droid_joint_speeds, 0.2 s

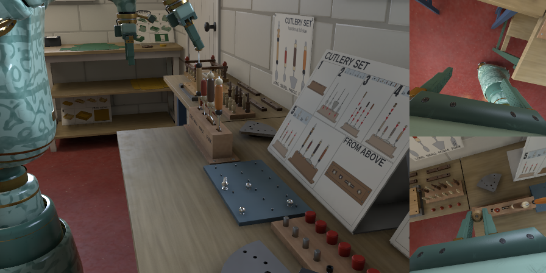R joints 123 0 -110 80 115 -84 -76, 567 46 263, 45 0 -89, 0 -100 1, 22. L joints 135 69 -127 127 -111 96 -156, 387 317 190, 0 0 -100, 0 -100 0, 110. Torso joints 301. Base. Camera 295 -1134 402, 22 92 -33, 97 -24 -1

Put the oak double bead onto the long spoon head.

[-0.09, 0.00, -0.01, 0.01, -0.10, 0.02, 0.03, 1.00, -0.06, -0.01, -0.02, -0.01, -0.02, -0.06, 0.03, 0.00, 0.018, 0.000, 0.000, 0.00]
